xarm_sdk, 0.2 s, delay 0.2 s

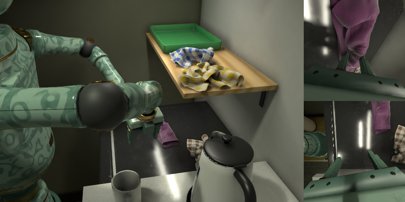R 462 -61 135, -4 28 -96, 99 16 1, 80. L 573 181 30, 68 -17 -71, 73 4 69, 32. Base. Camera 348 -768 679, 18 86 -48, 98 -21 -1
right.set_servo_cartesian([462.0, -61.1, 135.5, 179.5, -16.1, 99.6])
right.set_gripper_position(617)
left.set_servo_cartesian([572.9, 180.7, 30.0, 136.1, 8.5, 84.7])
left.set_gripper_position(248)
base.move(0.0, 0.0, 0.0)

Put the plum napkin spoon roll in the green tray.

right.set_servo_cartesian([462.2, -61.2, 135.4, 179.5, -16.1, 99.6])
left.set_servo_cartesian([560.0, 185.1, 53.7, 139.9, 8.5, 84.7])
left.set_gripper_position(364)
base.move(0.2, 0.0, 0.0)
